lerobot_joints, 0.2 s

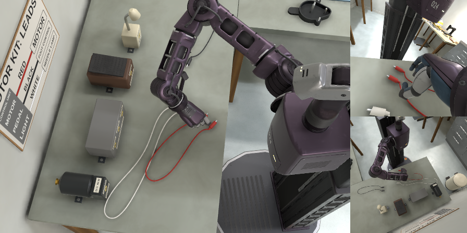R joints 109 52 -133 115 -47 69 92, 306 -183 875, -20 -17 -96, -67 74 1, 22, tips 14 15 91, 14 63 92, 5 37 63, -8 34 56, -18 32 50. Torso joints 613. Base. Camera 411 351 2079, -2 -41 -91, -99 10 -3
{"j1.pos": 109.0, "j2.pos": 52.1, "j3.pos": -132.9, "j4.pos": 114.6, "j5.pos": -47.3, "j6.pos": 69.3, "j7.pos": 92.3, "grip.pos": 27, "thumb_x.pos": 13.9, "thumb_y.pos": 15.1, "thumb_z.pos": 90.9, "index_x.pos": 13.8, "index_y.pos": 62.6, "index_z.pos": 91.7, "middle_x.pos": 4.8, "middle_y.pos": 36.9, "middle_z.pos": 62.9, "ring_x.pos": -8.4, "ring_y.pos": 33.6, "ring_z.pos": 55.9, "little_x.pos": -17.6, "little_y.pos": 32.4, "little_z.pos": 50.5, "t1.pos": 613.3, "forward.pos": 0.0, "left.pos": 0.0, "turn_left.pos": 0.0}

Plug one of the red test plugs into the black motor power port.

{"j1.pos": 108.9, "j2.pos": 52.2, "j3.pos": -133.0, "j4.pos": 114.9, "j5.pos": -48.0, "j6.pos": 68.8, "j7.pos": 92.3, "grip.pos": 22, "thumb_x.pos": 13.9, "thumb_y.pos": 17.5, "thumb_z.pos": 90.9, "index_x.pos": 13.8, "index_y.pos": 58.4, "index_z.pos": 91.6, "middle_x.pos": 4.9, "middle_y.pos": 36.9, "middle_z.pos": 62.8, "ring_x.pos": -8.6, "ring_y.pos": 33.4, "ring_z.pos": 56.2, "little_x.pos": -17.4, "little_y.pos": 32.3, "little_z.pos": 50.6, "t1.pos": 613.3, "forward.pos": -0.1, "left.pos": 0.0, "turn_left.pos": 0.0}
